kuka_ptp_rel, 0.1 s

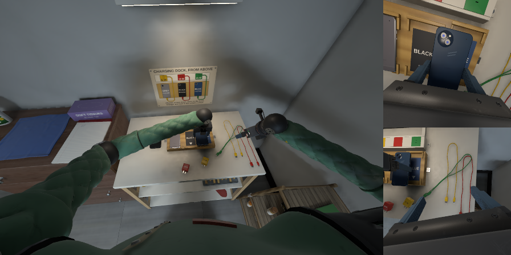R joints -3 63 -15 134 -137 73 32, 567 -364 999, 45 12 -88, 25 -97 0, 110. L joints 48 15 -75 97 -138 94 73, 674 -131 879, 15 0 -99, -1 -100 -1, 78. Torso joints 856. Base. Head -6 50. Camera 138 -14 1611, 63 -6 -77, -10 -99 0

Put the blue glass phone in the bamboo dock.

R: PTP_REL {A1 0.07, A2 -0.04, A3 -0.06, A4 0.06, A5 -0.06, A6 0.11, A7 0.04}
L: PTP_REL {A1 -0.11, A2 -0.64, A3 -0.25, A4 -1.19, A5 -0.29, A6 -0.65, A7 -0.19}
L: GRIP(67.5)
